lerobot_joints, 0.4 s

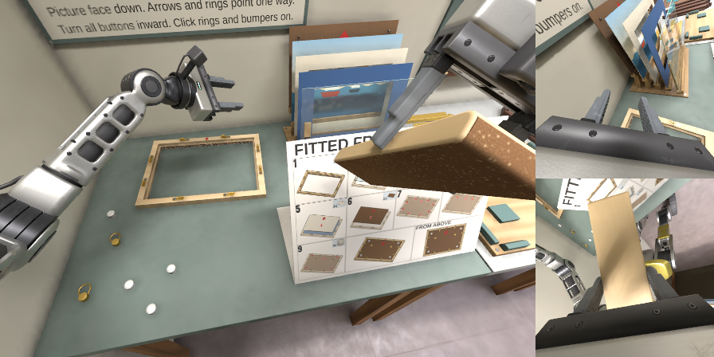R joints 89 54 -64 118 -48 93 86, 295 -125 367, -33 46 -82, -30 -88 -37, 71. L joints 43 31 -33 82 71 -45 -62, 640 137 213, 66 -62 -43, -74 -43 -52, 50. Torso joints 484. Base. Head 5 50. Camera 117 7 532, 64 6 -77, 9 -100 0
{"right_j1.pos": 89.4, "right_j2.pos": 54.5, "right_j3.pos": -63.8, "right_j4.pos": 117.9, "right_j5.pos": -48.2, "right_j6.pos": 93.0, "right_j7.pos": 85.8, "right_grip.pos": 65, "left_j1.pos": 43.0, "left_j2.pos": 31.1, "left_j3.pos": -33.3, "left_j4.pos": 81.6, "left_j5.pos": 70.9, "left_j6.pos": -45.0, "left_j7.pos": -61.8, "left_grip.pos": 45, "t1.pos": 483.8, "forward.pos": 0.0, "left.pos": 0.0, "turn_left.pos": 0.0, "pan.pos": 5.0, "tilt.pos": 49.9}

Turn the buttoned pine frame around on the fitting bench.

{"right_j1.pos": 88.7, "right_j2.pos": 29.6, "right_j3.pos": -69.6, "right_j4.pos": 107.8, "right_j5.pos": -49.3, "right_j6.pos": 90.4, "right_j7.pos": 82.5, "right_grip.pos": 56, "left_j1.pos": 36.2, "left_j2.pos": 25.5, "left_j3.pos": -28.9, "left_j4.pos": 79.5, "left_j5.pos": 31.8, "left_j6.pos": -42.5, "left_j7.pos": -33.5, "left_grip.pos": 45, "t1.pos": 483.4, "forward.pos": -0.1, "left.pos": 0.1, "turn_left.pos": 0.0, "pan.pos": 5.0, "tilt.pos": 49.9}
